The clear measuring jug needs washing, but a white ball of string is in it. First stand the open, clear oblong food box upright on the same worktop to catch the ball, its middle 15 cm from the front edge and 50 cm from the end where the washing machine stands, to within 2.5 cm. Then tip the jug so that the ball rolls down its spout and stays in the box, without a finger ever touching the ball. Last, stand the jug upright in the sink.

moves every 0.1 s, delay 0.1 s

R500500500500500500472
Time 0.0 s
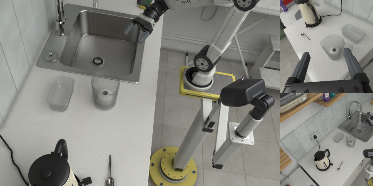C550 R517678467443542429425510566068

R498502498503497501500
R495505496508493504500
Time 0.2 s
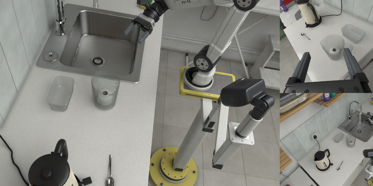C550 R516679466444542429424509565044

R489510492516487508500
R484515487524479511500
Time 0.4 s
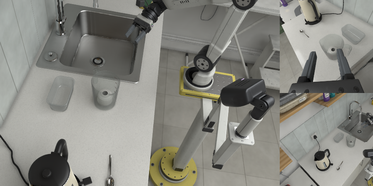C550 R514680465447547429419498558040

R481518484528472513500
R480518484530467514500
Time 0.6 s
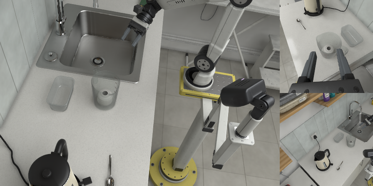C550 R510684461457556430410479539040

R480518484530465515500
R480517484528463516500
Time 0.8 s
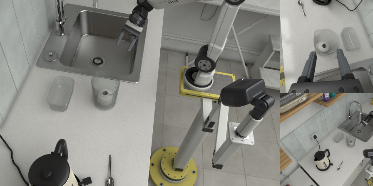C550 R505689457470569435408460501040

R480516484526462516500
R480515485525462515500
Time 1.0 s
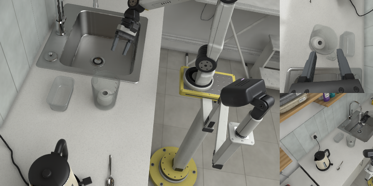C550 R502692454476576439415454476040

R480514485523461515500
R479514485522459514500
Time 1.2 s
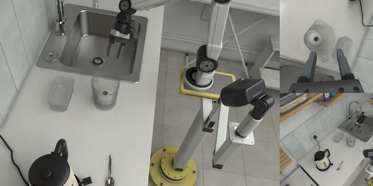C550 R498695451484583447432452445040

R479513485521458514500
R479513486520458513500
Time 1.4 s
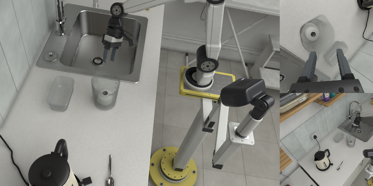C550 R493698448490589456458456421040

R479512486518458513500
R479513486517457512500
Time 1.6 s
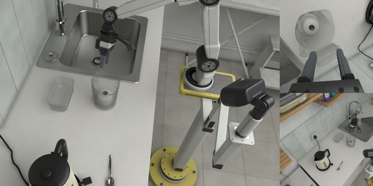C550 R489700445493594466489465407040

R479513487517456511500
R478513487517455510500
